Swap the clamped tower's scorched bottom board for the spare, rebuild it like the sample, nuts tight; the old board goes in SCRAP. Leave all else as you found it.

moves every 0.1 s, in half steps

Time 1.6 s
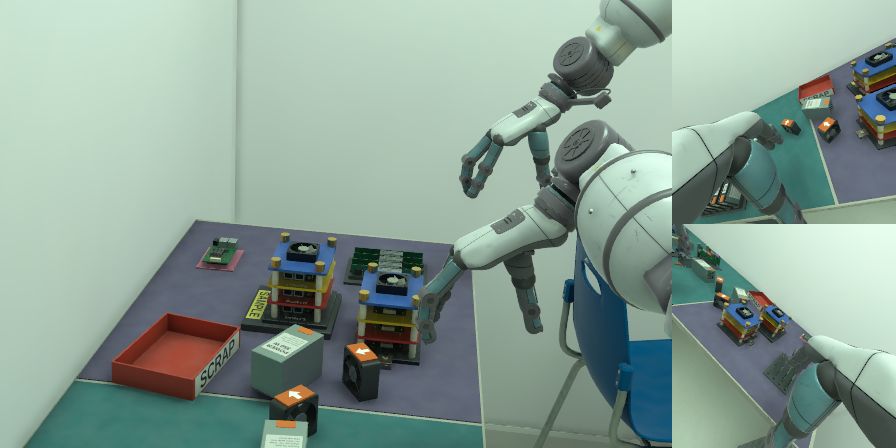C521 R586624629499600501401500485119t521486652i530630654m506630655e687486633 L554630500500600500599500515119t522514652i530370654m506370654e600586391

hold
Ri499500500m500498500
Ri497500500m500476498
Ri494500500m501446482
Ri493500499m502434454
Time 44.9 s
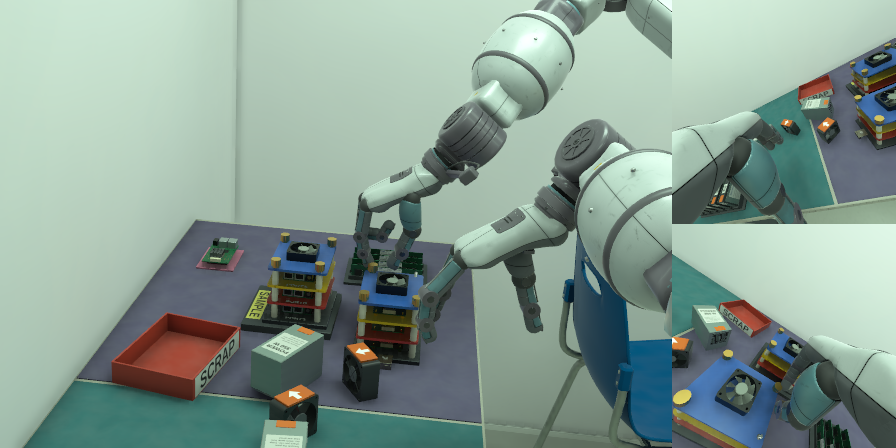C521 R526643583494600500401494512008t520539653i523582655m509555592e624528648 L554629500500600500599500515119t522514652i530370654m506370654e600586391

R504500453
R489502467i501492499
R461500492i501493499e470488468
R462500516i500498500e484494483
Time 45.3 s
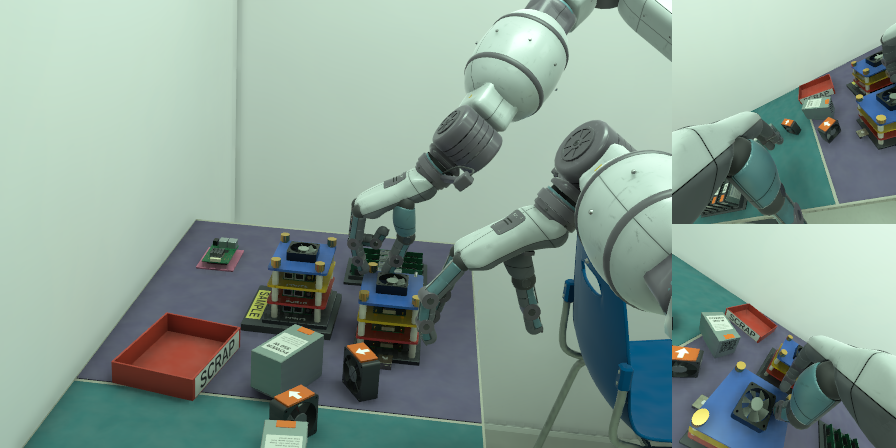C521 R522643577495600500401495511007t521538654i524576655m509555592e618526642 L554630499500600500599500515119t522514652i530370654m506370654e600586390

R486500533i500501500
R495500544
R491502550t497502499
R516502532t495507498
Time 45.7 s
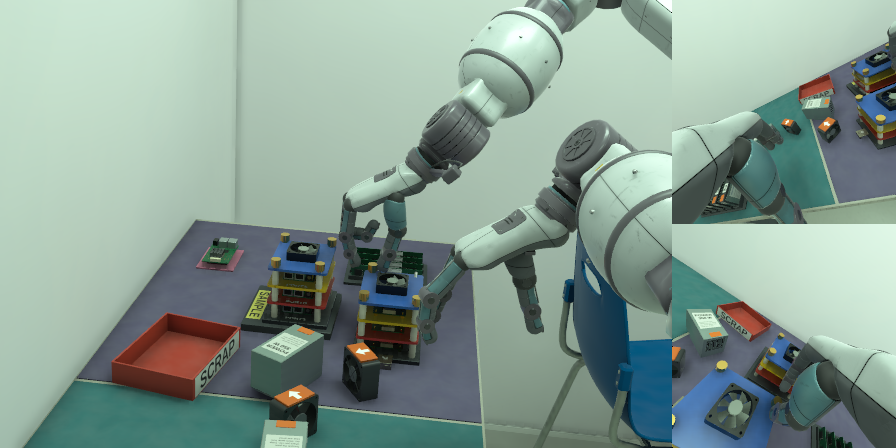C521 R520642584495600500401495511013t522532655i524577655m509555592e621527645 L554629499500600500599500515119t522514652i530370654m506370654e600586390

R549502504t498508498
R544500480t500502499
R510496467t501500500
R496500459
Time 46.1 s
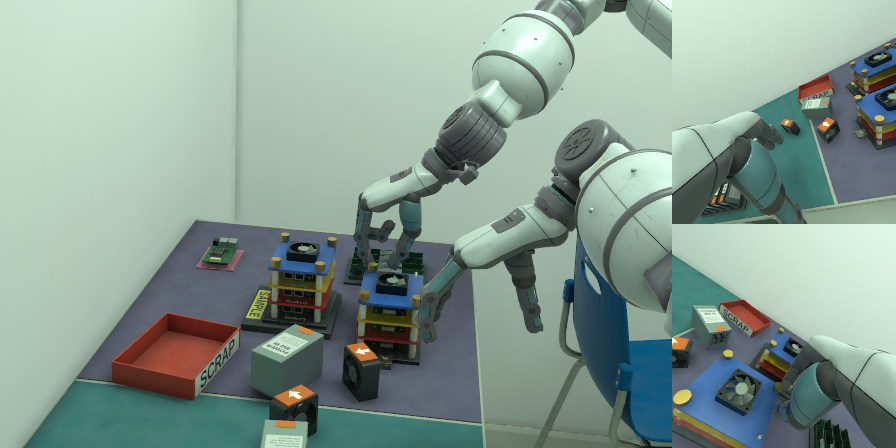C521 R526642583494600500401494512009t521539653i523582656m509555592e625528649 L554629500500600500599500515119t522514652i530370654m506370654e600586391

R504500453
R512502466i501492499e485488481
R510500486i501492498e493490488
R502498499i500498499e499498498
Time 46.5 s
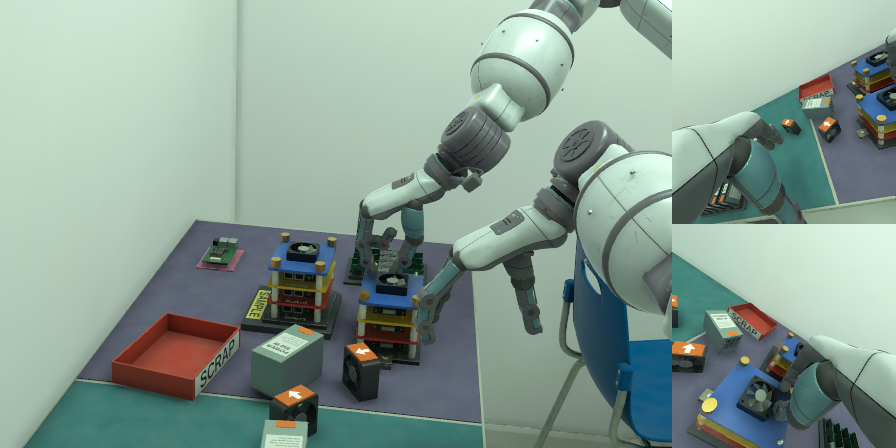C521 R527643576495600501401495511007t521539653i524577655m509555592e621526645 L554630499500600500599500515119t522514652i530370654m506370654e600586390

Ri500501500
R496500501
R475500501
R451500504
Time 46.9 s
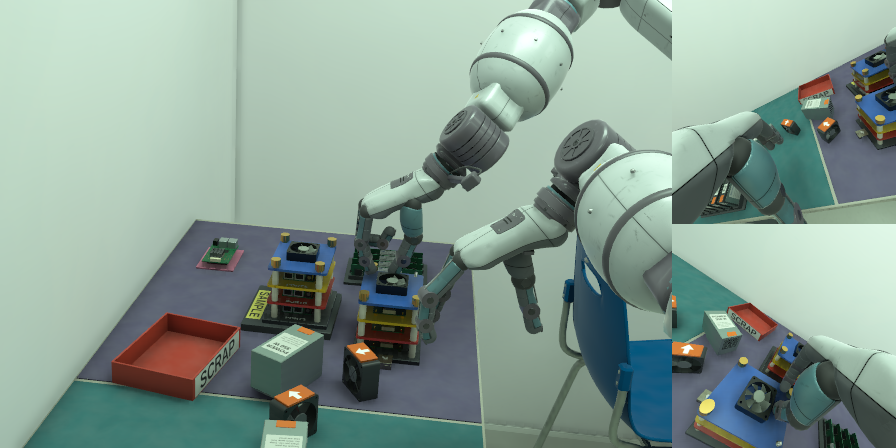C521 R525642577495600500401495511007t521539653i524577655m509555592e620526644 L554630500500600500599500515119t522514652i530370654m506370654e600586391

R459500517
R486500531
R498500543
R493500550
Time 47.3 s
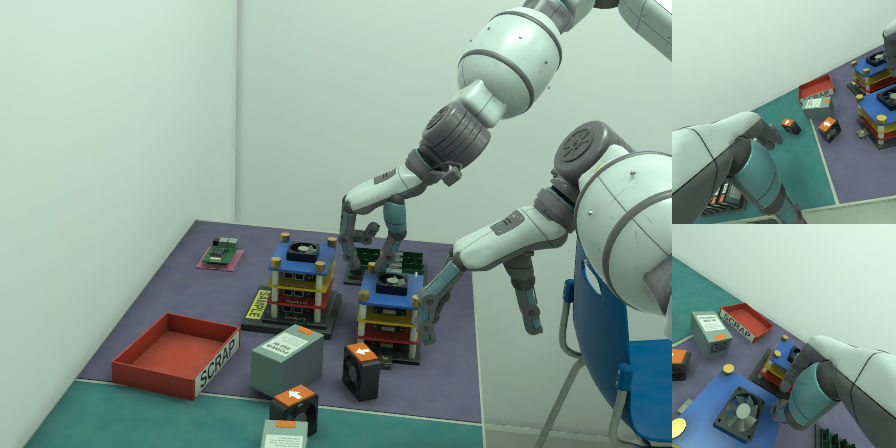C521 R520642581495600500401495511013t527532654i524577655m509555592e620526644 L554630499500600500599500515119t522514652i530370654m506370654e600586390

R515500534t494507498
R549500504t496509498e534502525
R544502480t499503499e514498508
R510498467t501500500
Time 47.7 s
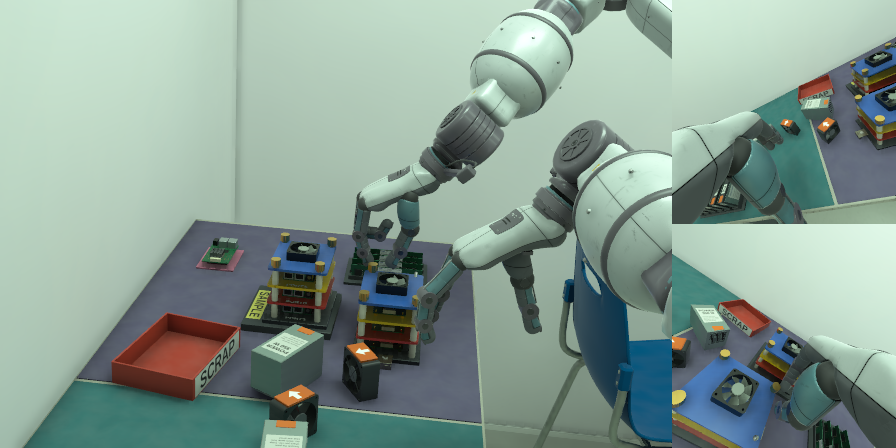C521 R526642584494600500401494512006t520540652i524578655m509555592e626527649 L554630500500600500599500515119t522514652i530370654m506370654e600586391

R497500460t501499501
R504502453
R488502469i501492499
R461498492i501493499
